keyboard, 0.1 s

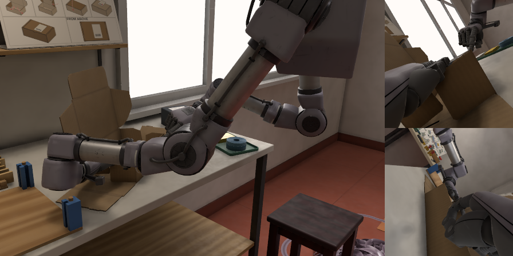R -63 412 1116, -55 83 -7, -51 -41 -76, 0, tips 33 78 94, 26 110 122, 5 40 64, -11 37 58, -27 36 55. L -222 462 949, 25 81 54, -14 58 -80, 30, tips 55 -104 74, 30 -143 97, 5 -154 102, -20 -146 96, -45 -124 79. Base. Camera 472, 1 31 95, 100 -3 0

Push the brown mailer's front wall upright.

R> a3 r9 w7 k1 e1 l2 ring 0 0 1 L> f1 z4 thumb 1 1 0 little 0 0 2
